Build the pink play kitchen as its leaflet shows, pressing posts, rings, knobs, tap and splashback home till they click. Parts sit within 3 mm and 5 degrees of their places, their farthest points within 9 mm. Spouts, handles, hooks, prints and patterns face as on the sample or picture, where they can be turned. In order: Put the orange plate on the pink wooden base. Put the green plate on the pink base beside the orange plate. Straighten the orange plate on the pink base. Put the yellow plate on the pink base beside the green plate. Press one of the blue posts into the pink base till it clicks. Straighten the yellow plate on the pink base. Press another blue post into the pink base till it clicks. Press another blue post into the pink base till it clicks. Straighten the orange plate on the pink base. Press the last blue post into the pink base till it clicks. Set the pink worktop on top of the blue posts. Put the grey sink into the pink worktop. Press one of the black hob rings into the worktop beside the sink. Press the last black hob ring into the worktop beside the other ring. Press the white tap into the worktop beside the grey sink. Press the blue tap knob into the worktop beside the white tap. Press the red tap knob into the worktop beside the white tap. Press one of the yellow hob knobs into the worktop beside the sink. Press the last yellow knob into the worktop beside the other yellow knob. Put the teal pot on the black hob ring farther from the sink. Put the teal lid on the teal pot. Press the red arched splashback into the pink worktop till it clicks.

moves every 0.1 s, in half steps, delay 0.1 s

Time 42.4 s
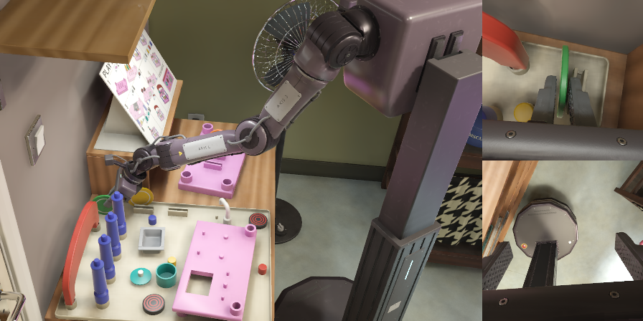C539 R600693657500600500585500553110e672609660 L419793556442581496492500600006e525702531

hold
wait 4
L502494500
hold
L504496498
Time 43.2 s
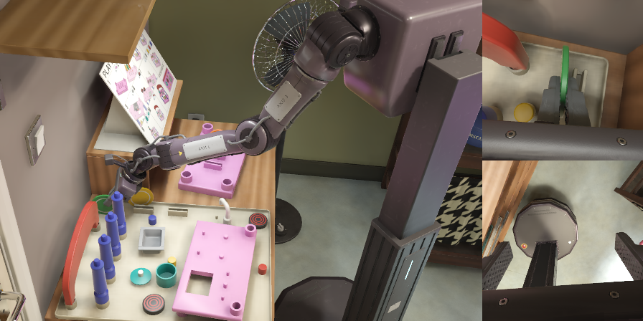C539 R600693657500600500585500553110e672609660 L419792556442581496492500600005e525702531

hold
hold
L512484501
L526466501
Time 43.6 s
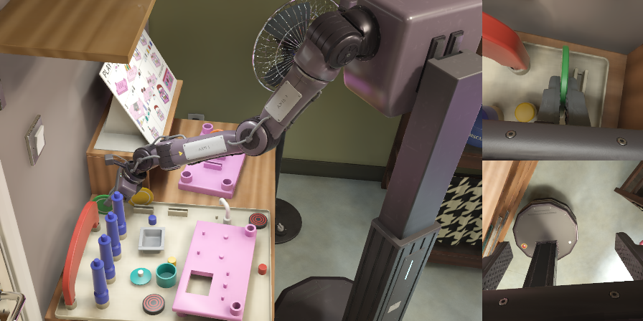C539 R600693657500600500585500553110e672609660 L419792556442581496492500600005e525703531

L544446502
L560432502500502498500
L577430504500504496500e565512443
L589438507499508492500e563506447
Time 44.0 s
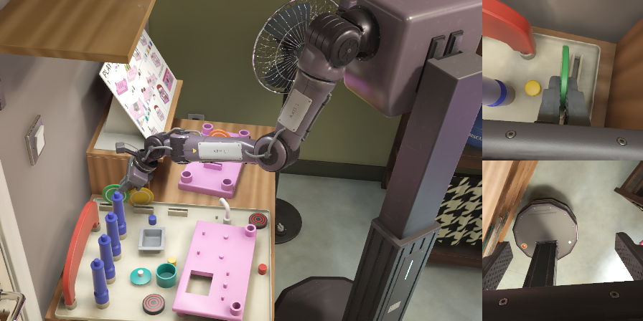C539 R600693657500600500585500553110e672609660 L430780557443582496493500600005e537707521

L598456510501510486500
L604472514500512482500
L607486523500514480500
L606496534500516478500
